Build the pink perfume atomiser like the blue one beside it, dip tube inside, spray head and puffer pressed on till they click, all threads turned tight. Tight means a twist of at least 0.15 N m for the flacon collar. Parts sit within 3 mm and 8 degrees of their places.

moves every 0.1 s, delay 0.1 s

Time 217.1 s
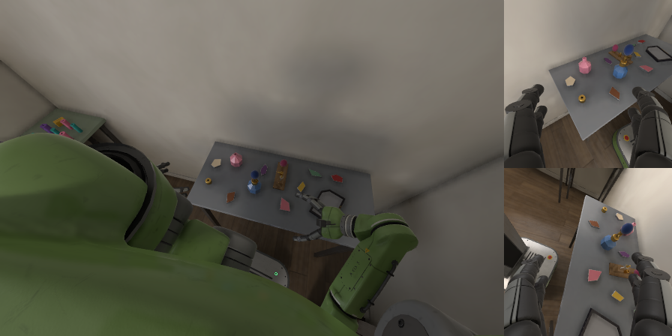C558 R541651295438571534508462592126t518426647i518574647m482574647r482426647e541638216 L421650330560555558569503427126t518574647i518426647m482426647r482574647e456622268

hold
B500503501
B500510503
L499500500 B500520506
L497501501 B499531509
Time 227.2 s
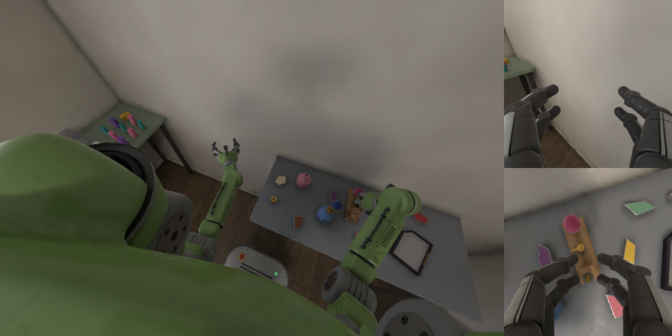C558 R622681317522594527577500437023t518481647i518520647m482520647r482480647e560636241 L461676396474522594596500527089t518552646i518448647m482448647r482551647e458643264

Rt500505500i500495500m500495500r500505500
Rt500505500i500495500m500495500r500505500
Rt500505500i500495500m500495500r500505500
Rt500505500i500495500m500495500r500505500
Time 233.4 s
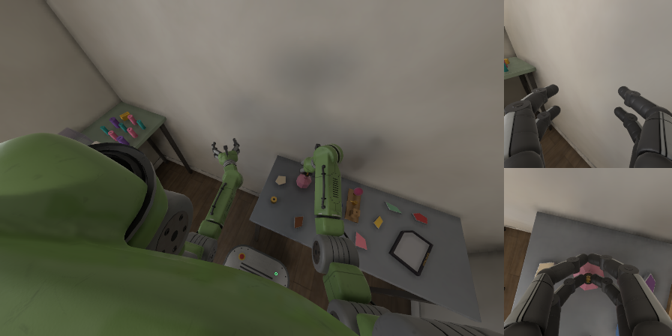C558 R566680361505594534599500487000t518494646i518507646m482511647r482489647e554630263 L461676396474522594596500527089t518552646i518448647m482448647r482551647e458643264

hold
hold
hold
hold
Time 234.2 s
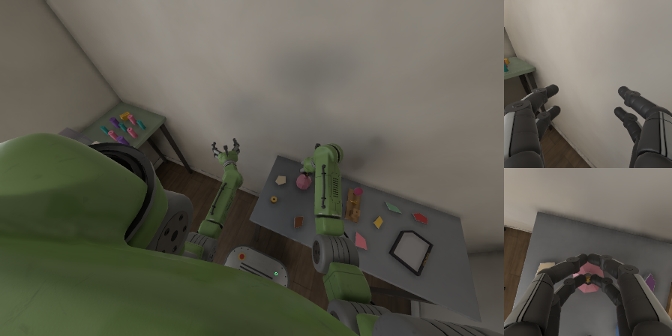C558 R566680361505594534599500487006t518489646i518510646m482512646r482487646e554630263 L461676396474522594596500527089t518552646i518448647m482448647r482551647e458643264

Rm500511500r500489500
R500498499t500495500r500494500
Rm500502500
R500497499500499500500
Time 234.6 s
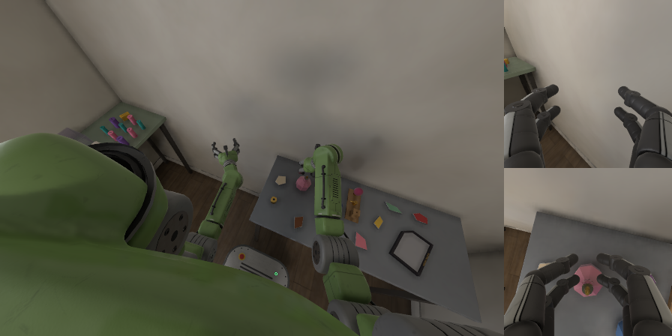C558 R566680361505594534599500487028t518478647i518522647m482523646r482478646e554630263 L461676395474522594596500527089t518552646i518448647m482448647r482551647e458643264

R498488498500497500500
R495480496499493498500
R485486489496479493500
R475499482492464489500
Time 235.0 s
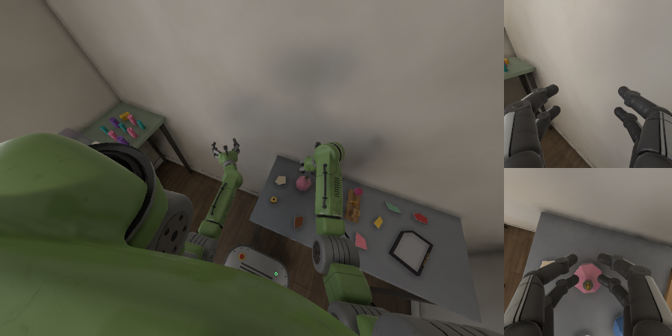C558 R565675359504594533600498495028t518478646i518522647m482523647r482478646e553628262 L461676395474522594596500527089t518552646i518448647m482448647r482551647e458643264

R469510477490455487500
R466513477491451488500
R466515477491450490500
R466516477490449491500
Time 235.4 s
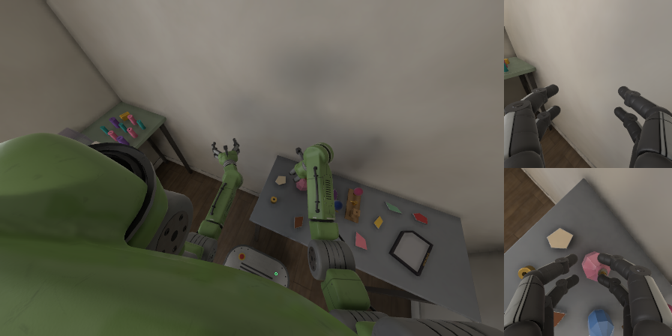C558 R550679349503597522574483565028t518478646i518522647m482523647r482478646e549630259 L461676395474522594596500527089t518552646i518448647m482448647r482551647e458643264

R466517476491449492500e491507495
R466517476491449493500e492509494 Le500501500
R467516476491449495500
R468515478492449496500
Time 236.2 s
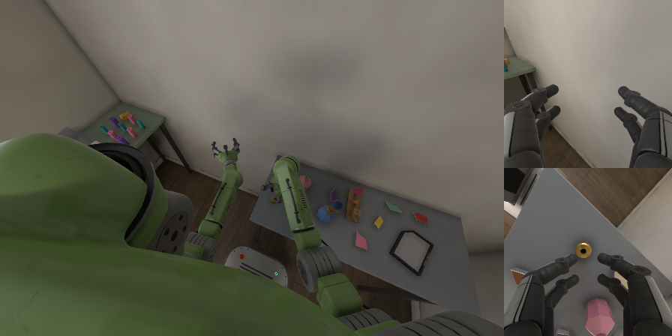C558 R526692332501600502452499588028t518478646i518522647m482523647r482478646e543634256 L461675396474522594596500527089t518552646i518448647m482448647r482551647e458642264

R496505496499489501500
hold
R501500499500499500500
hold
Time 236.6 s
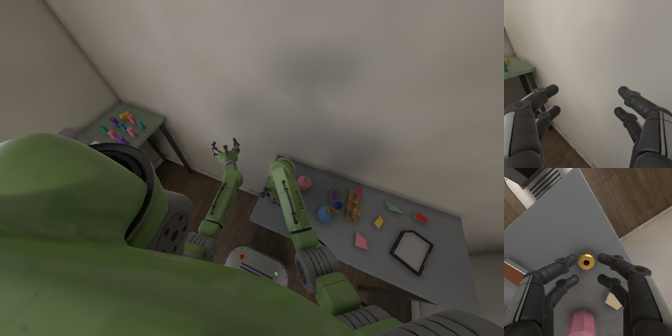C558 R525694331500600500443500582028t518478646i518522647m482523647r482478646e543634256 L461675395474522594596500527089t518552646i518448647m482448647r482551647e458642264

hold
hold
hold
R501508498
R501517498
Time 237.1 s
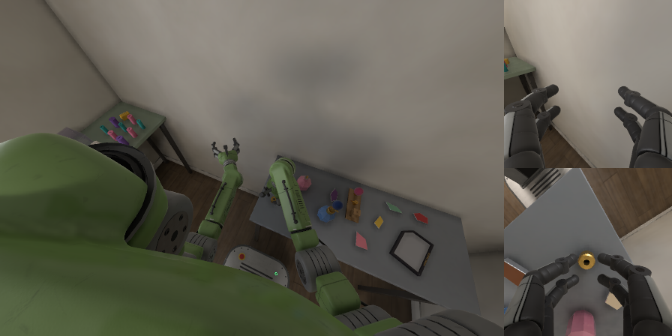C558 R525694331500600500443500582028t518478646i518522647m482523647r482478646e543635256 L461675395474522594596500527089t518552646i518448647m482448647r482551647e458642264

R502519498
R501515499500500500500
R500509500
R500505499
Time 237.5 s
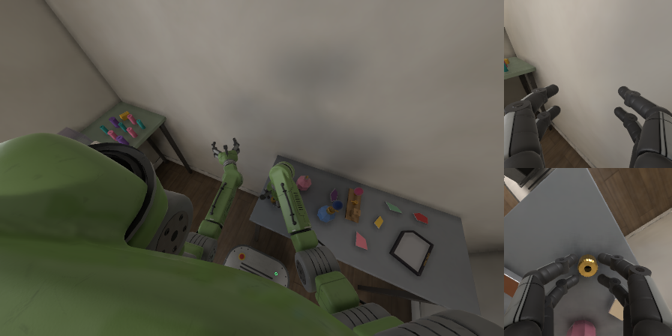C558 R525701331500600500443500582028t518478646i518522647m482523647r482478646e543636256 L461675395474522594596500527089t518552646i518448647m482448647r482551647e458642264

hold
hold
hold
R500500500t500505500i500495500m500494500r500505500
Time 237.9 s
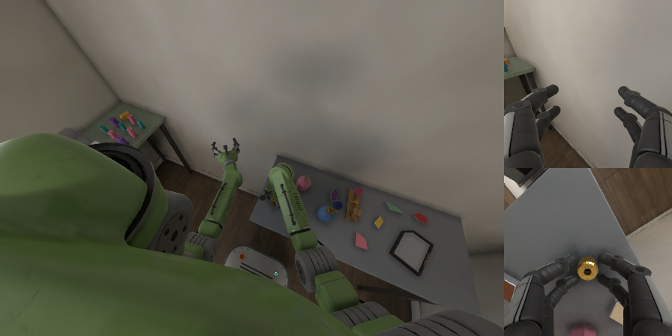C558 R525702331500600500443500582028t518478646i518522647m482522647r482478646e543636256 L461675395474522594596500527089t518552646i518448647m482448647r482551647e458642264

R500501500t500510500m500490500r500510500
Rt500504500i500494500m500495500r500505500
Rt500505500i500494500m500495500r500505500
Rt500501500i500499500m500499500r500501500
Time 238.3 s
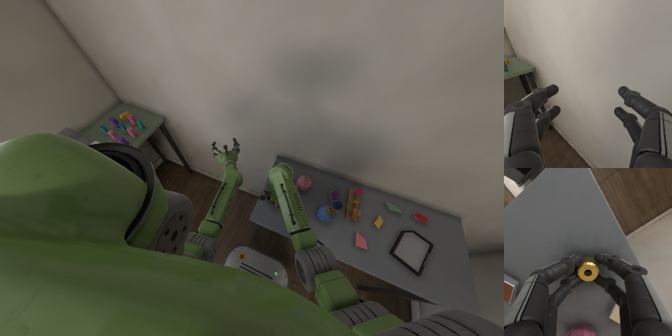C558 R525703331500600500443500582016t518484646i518516647m482515647r482484647e543636256 L461675395474522594596500527089t518552646i518448647m482448647r482551647e458642264

Rt500505499i500494498m500493498r500507498
Rt500510496i500486494m500485494r500515494
R500500499t500515493i500479490m500478490r500521490
hold
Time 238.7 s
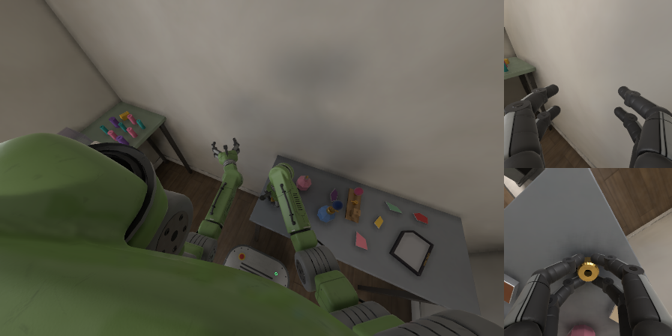C558 R525703331500600500443500582005t519490645i518510645m482509645r482490645e543636256 L461675395474522594596500527089t518552646i518448647m482448647r482551647e458642264

R500498499t500510495i500485493m500484492r500515493
R500487499t499509496i500486494m500486493
R502474499500498500500i500487494r500514494
R507464503500487500500
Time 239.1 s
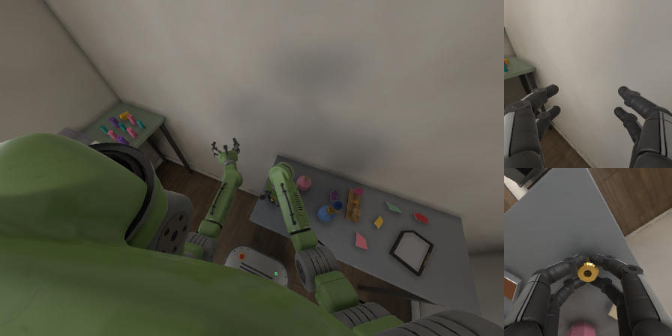C558 R525698331500600500442500582003t519490645i518510644m482509645r482490645e543635255 L461675395474522594596500527089t518552646i518448647m482448647r482551647e458642264

R513461506500474500500m500487494
R519466509500461500500t499508497
R523474511500452500500 L502499498
R525482513499447500500i500488495r500513494 L511500491498503500500
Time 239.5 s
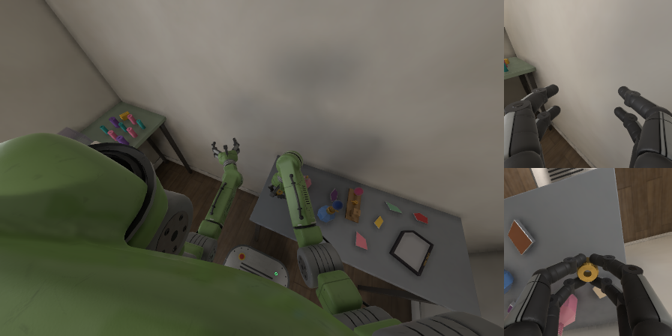C558 R534683335499600500406499534004t519490645i518510644m482509645r482490645e545632259 L462675395474523594596500526089t518552646i518448647m482448647r482551647e458642264

R525487513499446499500t499507497i500489496m500488495r500512495 L523500483497506500500
R525489512500446499500i500490496m500490495r500511495 L533501474496508500500
R524489511501447500500t499506497i500491496m500491496r500510496 L541501469496510500500
R525489511500447500500t499505497i500492496m500492496r500509496 L545502466496511500500
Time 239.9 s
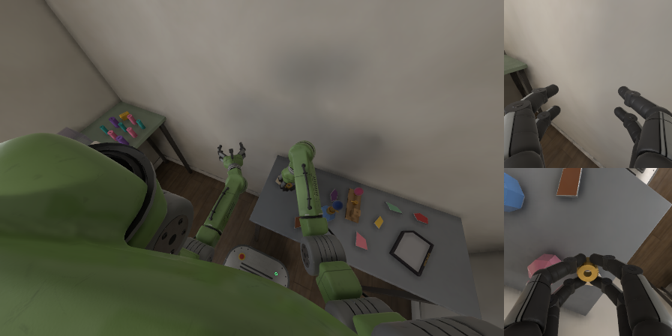C558 R544679341500600500409499459004t519490645i518510645m482509645r482490645e547631265 L477676385486528595599501514089t518552646i518448647m482448647r482551647e455641258

R525489512500446500500t499505498i500493497r500508497 L546502466496512500500
R525489513501446500500 L546502466496512499500
R524489512501446500500t500508497i500489495m500487494r500512495 L546503466497513499500
R524490512500446500500i500488495r500513494 L546502465498513499500
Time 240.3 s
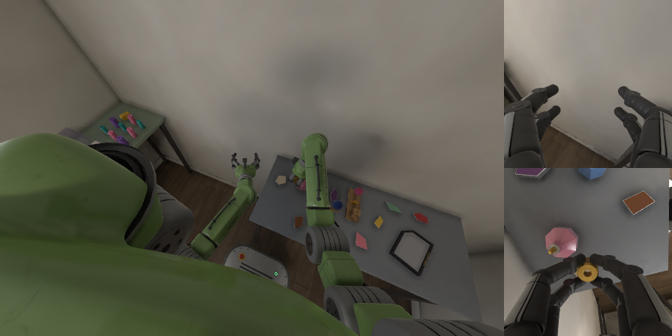C558 R553675346499600500455500411004t519490645i518510645m482509645r482490645e551629271 L494678373500533594600501500089t518552646i518448647m482448647r482551647e449639253

R524491511500447500500i500489495 L546502465498513499500
R523493511501451500500t499506497i500490496m500489495r500511495 L547502465499513499500
R520496509501456499500i500491496m500491496r500510496 L547503466500513499500
R515500507501466499500t499505498i500492497r500509497 L546504466500513499500
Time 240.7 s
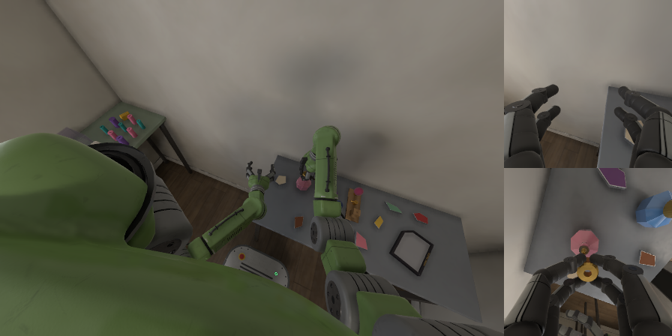C558 R563672352500600499530500405004t519490645i518510645m482509645r482490645e555628277 L516679357519534592598500480089t518552646i518448647m482448647r482551647e444638255

R510502504500478500500 L546503466501513499500
R505502501500489500500r500509496 L547502466501513499500
R501501500 L547503466502513498500
R500500499501499500500t499505498i500493497m500492497r500509496 L548505469503514498500
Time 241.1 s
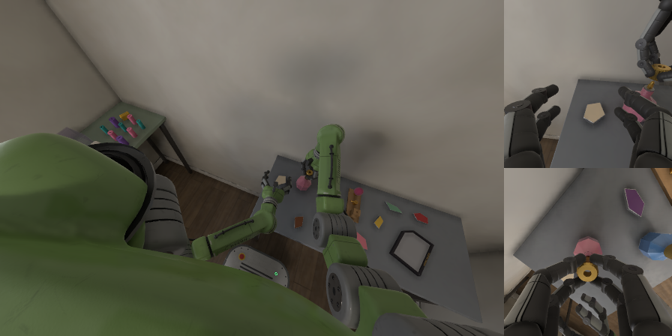C558 R565674353500600499543500410004t519490645i518510645m482509645r482490645e556627278 L536681343535532588593499463089t518552646i518448647m482448647r482551647e444639260

L549507473504514498500
Rt499504498m500493497r500508497 L547511487504514498500
Ri500494497r500507497 L543515501505513498500
L530515509504510498500
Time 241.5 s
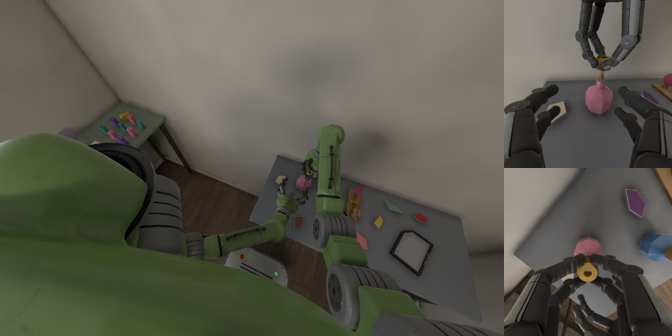C558 R565673353500600500544500410005t519490645i518511645m482510645r482490645e556628278 L553685339550525583586500449089t518552646i518448647m482448647r482551647e453643265

Ri500493497r500508497 L518511511502507498500
Rt500506497i500491496m500490495r500510495 L508506508501504499500
Rt500507497i500490496m500489495r500511495 L503502504
Ri500489496m500488495r500512495
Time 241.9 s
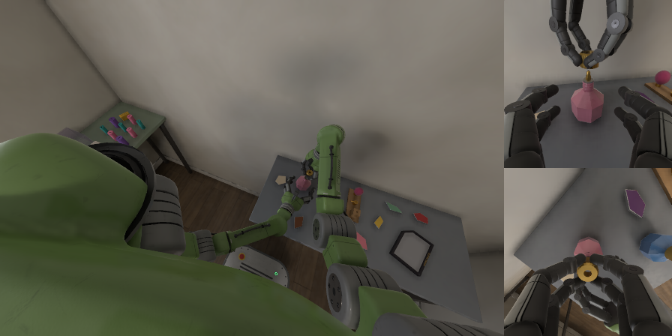C558 R565674353500600500543500410004t519490645i518511644m482509645r482490645e556628278 L558688343555523580582500443089t518552646i518448647m482448647r482551647e457644266

Rt499508497i500487495m500487494r500513494
hold
hold
Rt499506497i500490495m500489495r500511495 L504506505
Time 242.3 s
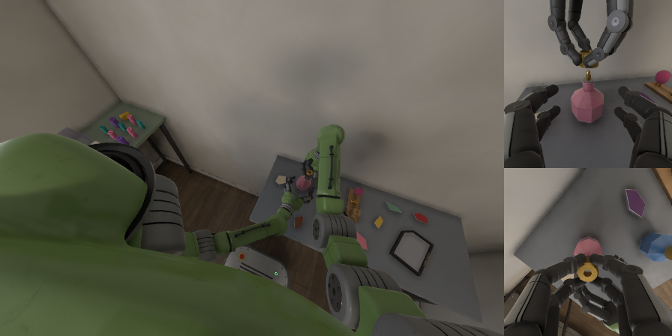C558 R565674353500600500543500410003t519490645i518510645m482509645r482490645e556628278 L558688343555523580582500443089t518552646i518448647m482448647r482551647e457644266

Ri500492496m500491496r500510496 L508513510
Rt499505498i500493497m500492497r500509497 L510518514
Rr500508497 L510519514500501500500
Ri500491497m500491496r500510496 L509517513
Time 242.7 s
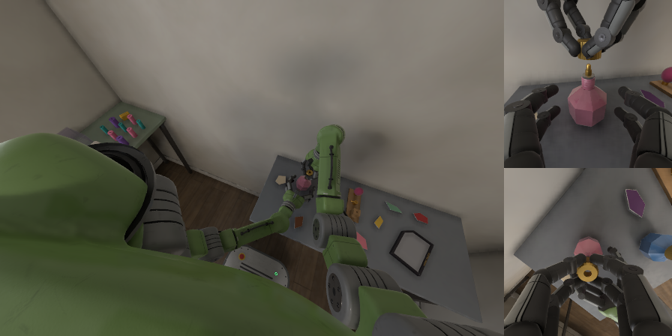C558 R565674353500600500543500410004t519490645i518510645m482509645r482490645e556628278 L562695348556522580582500443089t518552646i518448647m482448647r482551647e465645269

Ri500492497r500509496 L507514509
L504508505
Rt499504498i500493497m500492497r500508497 L501504502
Ri500494497m500493497r500507497
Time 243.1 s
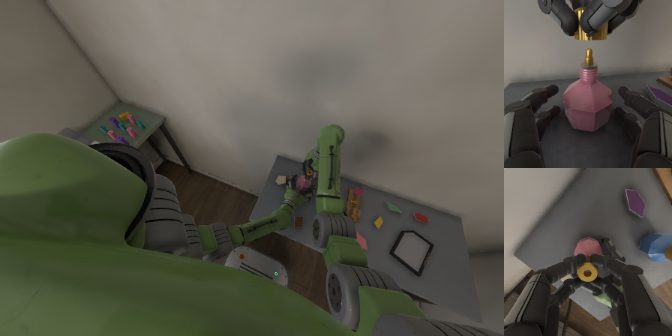C558 R565674353500600500543500410004t519490645i518510645m482509645r482490645e555628278 L564699351556523580582500443089t518552646i518448647m482448647r482551647e469645272

hold
hold
Rt500505498i500492497m500491496r500509496
Rt500506497i500491496m500490495r500511495
Rt499507497i500490496m500489495
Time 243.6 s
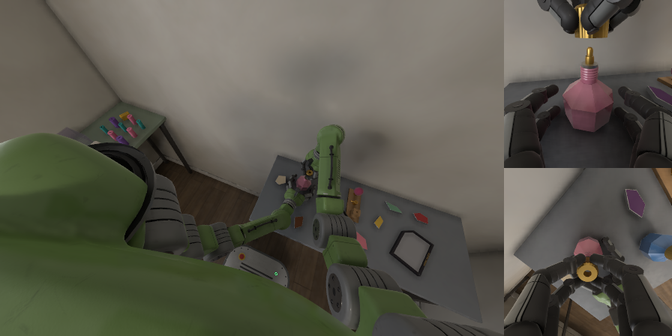C558 R565674353500600500543500410004t519490645i518510645m482509645r482490645e556628278 L564699351556523580582500442089t518552646i518448647m482448647r482551647e469645272

hold
Rt499507497i500489496m500488495r500512495
Ri500489495 Lt500494500i500502500m500502500r500498500
Lt500492500i500504500m500504500r500496500
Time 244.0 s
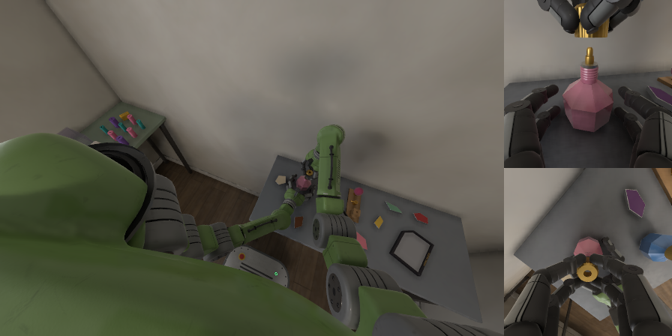C558 R565674353500600500543500410004t519490645i518510645m482509645r482490645e556628278 L564699351556523580582500442087t518551647i518448647m482448647r482551647e469645272

L500500499500499499500
Lt500498500i500504500m500504500r500496500
Li500504500m500504500r500496500
Li500504500m500504500r500496500
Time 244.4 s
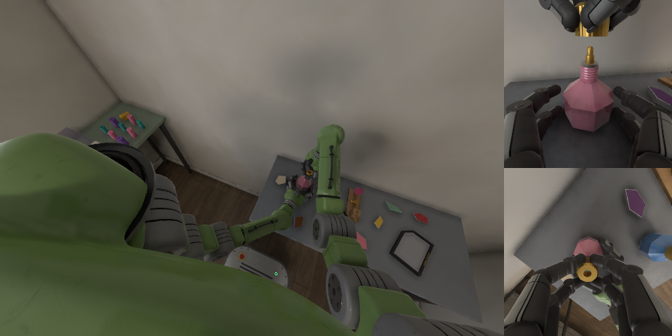C558 R565674353500600500543500410004t519490645i518510644m482509645r482490645e555628278 L564699351555522580582499443076t518546647i518453647m482453647r482546647e470645272

Lt500499500i500504500m500504500r500496500
Ri500490496m500489495r500511495 Lt500498500i500504500m500504500r500495500
Lt500496500i500505500m500505500
Lt500495500i500505500m500505500r500495500
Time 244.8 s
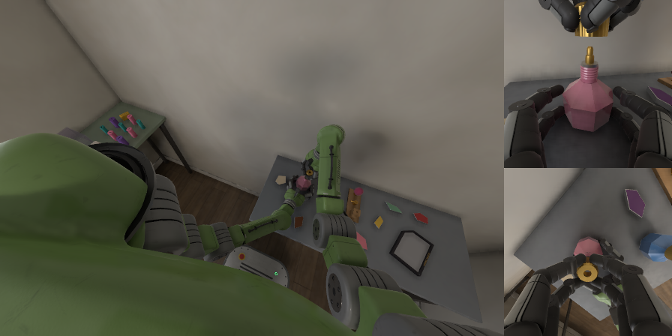C558 R565674353500600500543500410004t519490645i518510645m482509645r482490645e556628278 L564699351555522580582499443069t518543647i518458647m482458647r482541647e470645272

Lt500495500i500505500m500505500r500495500
Lt500501500i500505500m500500499r500500499
Lt500499500i500501500m500501500r500500499
Lt500487498i500518497m500519497r500482497
Lt500473494i500535490m500536490r500463490
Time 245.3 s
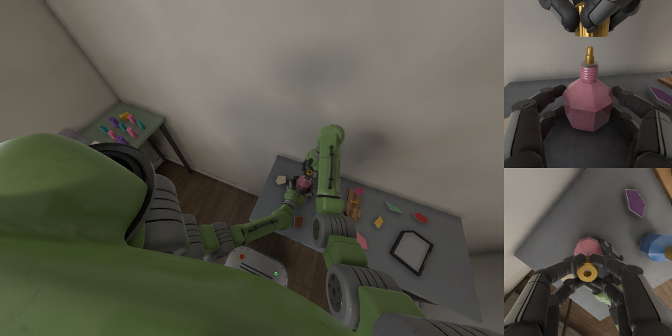C558 R565674353500600500543500410004t519490645i518510645m482509645r482490645e556628278 L564699351556522580582499443063t518541646i518462647m482460647r482539646e470645272

Lt500465490i500546482m500548483r500452483
Lm500546483
Lm500546483
R499502498
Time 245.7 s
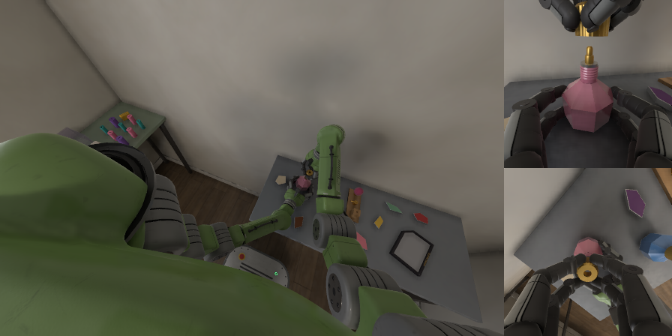C558 R565674352500600500543500410004t519490645i518510645m482509645r482490645e556628278 L564699351555522580582499443061t518539646i518463646m482461646r482538646e470645272

R498505498
R498512498500499499500
R499516499500497499500
R500516499
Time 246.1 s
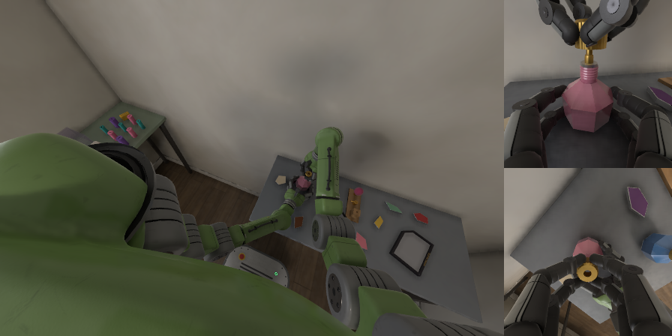C558 R564679352501600500546499411004t519490645i518510645m482509645r482490645e555629277 L564699351555522580582499443061t518539646i518463646m482461646r482538646e470645272

R500511499
R499508499
R499509498500502500500
R499509499500513500500
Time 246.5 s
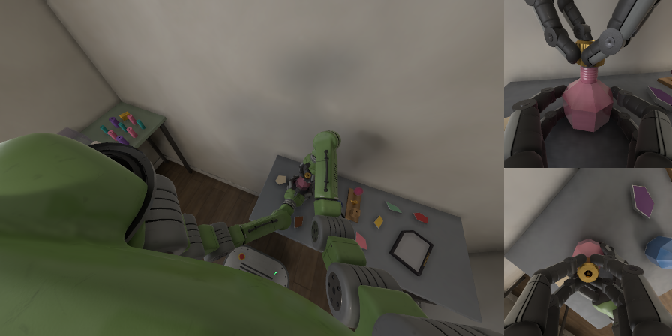C558 R565681353500600500544500410004t519491645i518511645m482509645r482491644e555630277 L564700352555522580582499443061t518539646i518463646m482461646r482538646e470645273

R500509499500527500500t499508496i500487494m500487494r500512495
R500508498500540500500i500486494m500485493r500513495
R499508498500549500500t499509496i500484493m500483493r500514494
R499508498500554500500m500483492
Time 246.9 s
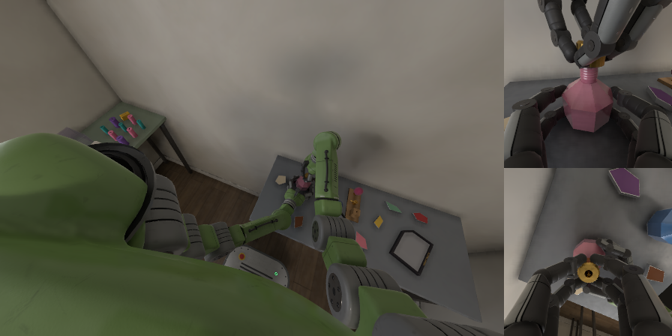C558 R565681353500600501496501400003t519491644i518511645m482510645r482492643e556629277 L564700352556522580582499443061t518539646i518462646m482461646r482538646e471645273

R499507498499555500500t499509496r500514494
R500505499499555500500r500515493
R500501500500555499500
R500499499501554499500
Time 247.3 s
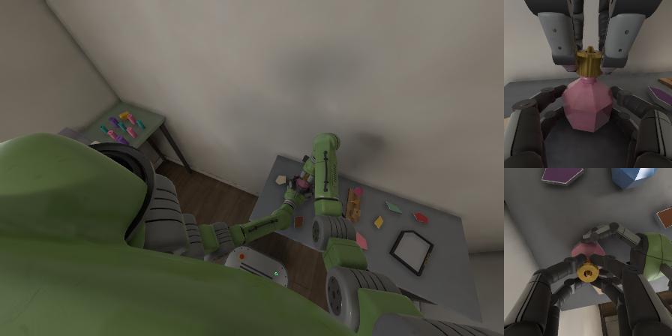C558 R564683352500600499426500432003t519491644i518510644m482509644r482491644e555628276 L564699351556522580582499443061t518539646i518463646m482461646r482538646e470645272

R500498498501554499500t499508496i500486494m500485493r500514494
R500498499501554500500
R500498500501554500500i500487494m500486493r500513494e501498501
R500498500501554500500t499507497m500487494r500512495
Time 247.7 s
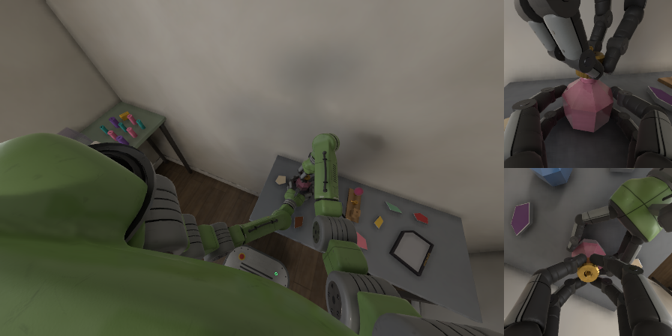C558 R564683352501600500401501513003t519491644i518510644m482509645r482491644e555627276 L564699351555522580582500443061t518539646i518463646m482461646r482538646e470645272

R500498500500554500500i500488495r500511495
R500498499500554500500t499506497i500489495m500488494
R499498499501554500500i500489496m500489495
R499498499501554500500t499506498i500490496r500510496
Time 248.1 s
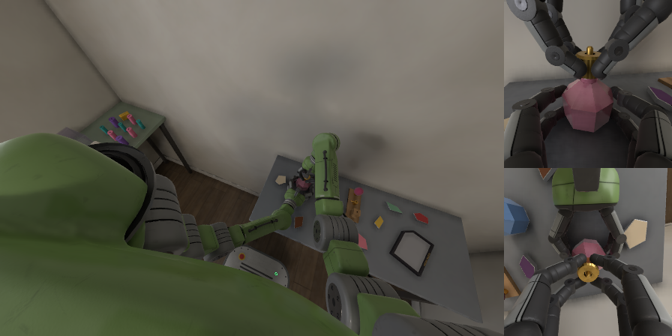C558 R564683352500600499431501572003t519491644i518510644m482509645r482491645e555625275 L564699351556522580582499443061t518539646i518463646m482461646r482538646e470645272

R500498499501554500500e500497501
R500499500501554499500
R500499500500554499500t499505498i500491497m500490496r500509496
R500499499500554500500t499504498i500493497m500492496r500507496
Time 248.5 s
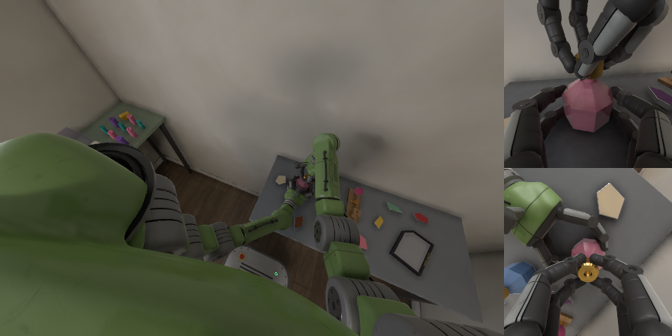C558 R564683352500600500501500600003t519491645i518510645m482509645r482491645e555623276 L564699351556522580582499443061t519539646i518463646m482461646r482538646e470645272

R500499499501554500500t499503498i500495498m500494497r500506497e500497500
R500499499501554499500t499502499i500496499m500495498r500505498
R500499499500554499500t499503499i500495498m500494497r500506498
R499499499500554500500t499507497i500491496m500490495r500510495
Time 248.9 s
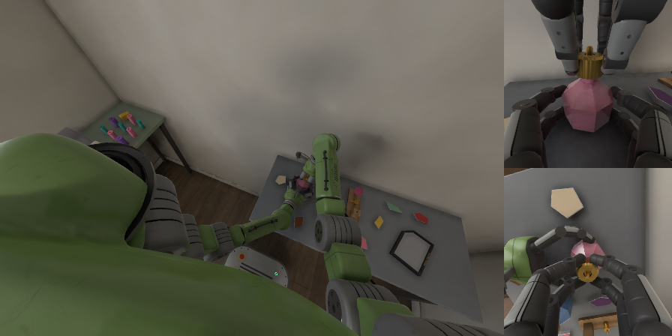C558 R564683352500600500577500563004t519489645i518510645m482509645r482490645e555621275 L564699351556522580582499443061t519539646i518463646m482461646r482538646e470645272

R499499500500554500500r500511495
R500499500500554500500e500496501
R500499499500554499500i500491496
R500499499500554499500t499507497i500490496m500489495r500511495
